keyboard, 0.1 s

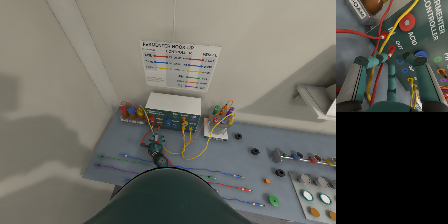R -69 808 431, 9 12 99, 87 -49 -2, 24, tips 0 -20 152, 18 10 152, -18 10 153. Base. Camera 875, 0 79 61, 100 0 0

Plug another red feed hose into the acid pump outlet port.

> a1 f2 w8
